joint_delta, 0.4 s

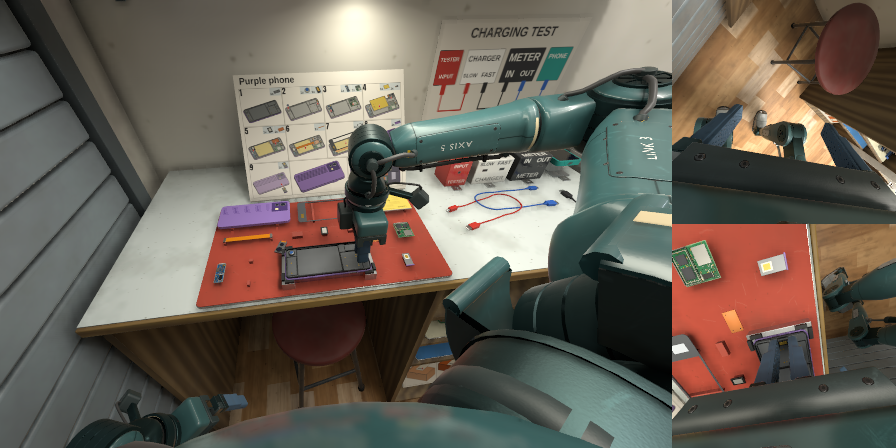R joints 116 72 -124 126 -88 79 -10, 352 -301 903, 0 0 -100, -88 47 0, 14. L joints 6 24 -42 113 -147 80 -130, 325 54 689, 10 -38 -92, 4 -92 38, 110. Torso joints 356. Base. Head -37 42. Camera 97 -50 1291, 60 -45 -67, -60 -80 0

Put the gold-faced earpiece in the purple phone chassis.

R499500500499500500500515 L500500500499500500500500 B500500500 E500500
